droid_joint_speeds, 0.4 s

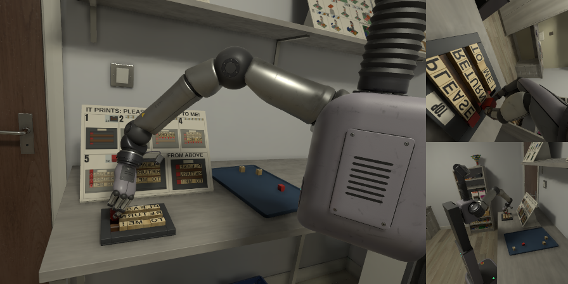R joints 117 -15 4 69 -137 57 18, 537 45 46, 37 16 -91, -75 63 -20, 8, tips 12 25 105, 13 52 106, 6 38 53, -9 36 47. Torso joints 821. Base. Camera 74 439 379, 46 -86 -23, -86 -49 10

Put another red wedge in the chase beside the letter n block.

[-0.09, 0.04, 0.00, -0.07, 0.01, 0.06, -0.01, 1.00, 0.000, 0.000, 0.000, 0.000, 0.000, 0.000, 0.000, 0.000, 0.000, 0.000, 0.000, 0.000, 0.000, 0.000, 0.000, 0.000]
